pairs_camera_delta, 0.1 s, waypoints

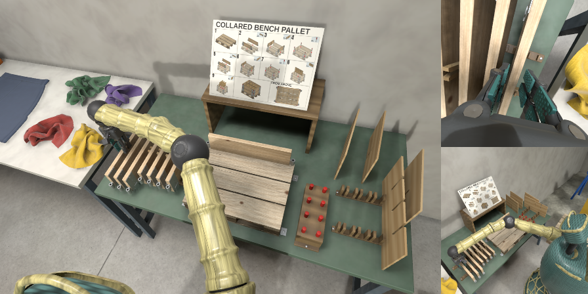R -450 -3 1236, 11 59 80, -94 -20 29, 31. Base. Camera 1062, -11 -60 -79

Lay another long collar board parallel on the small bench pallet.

position x=+2 y=+10 z=+14 rotation rx=+0.0 ry=+0.0 rz=+0.1 | base forward=+0 left=+0 turn_left=+0.0
